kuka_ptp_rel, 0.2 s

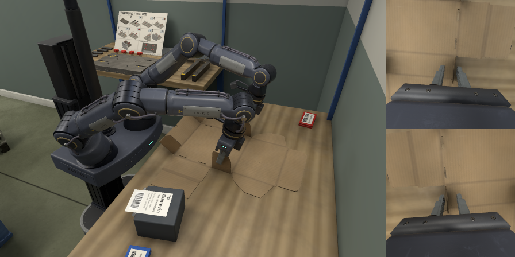R joints -15 61 11 42 -19 97 25, 571 -34 894, -26 5 -96, -1 100 6, 30. L joints -8 51 -4 51 -12 94 9, 570 178 901, -26 -5 -96, 0 100 -6, 30. Torso joints 408. Base. Camera 805 -650 1471, -40 72 -57, 88 47 -3

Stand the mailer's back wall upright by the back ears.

R: PTP_REL {A1 0.28, A2 -0.41, A3 -1.10, A4 3.98, A5 -1.21, A6 -3.09, A7 0.66}
L: PTP_REL {A1 -0.10, A2 -0.20, A3 -0.88, A4 2.33, A5 -1.31, A6 -1.78, A7 0.36}
